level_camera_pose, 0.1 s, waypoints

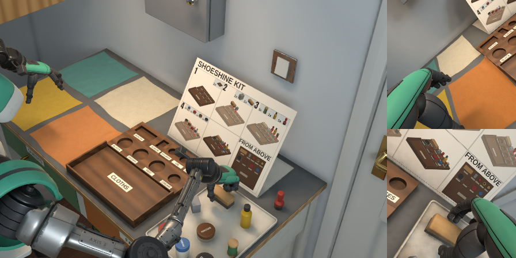R 89 1132 1038, 0 100 1, 71 -1 70, 52, tips 15 13 124, 24 80 126, 6 80 125, -10 40 67, -21 39 60. L -481 959 1312, 0 100 0, -74 0 -67, 96, tips 15 12 123, 21 -106 124, 4 -106 125, -13 -107 122, -28 -104 102. Base. Camera 1172, 0 65 76, 100 -1 0
R522783509500600501571499570052t500500500i500500500m500500500r500500500l500500500 L380740578500600500426500433096t500500500i500500500m500500500r500500500l500500500 B500500500

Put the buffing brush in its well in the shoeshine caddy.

R522783510500600501571499570053i500501500m500501500r500500499l501500500
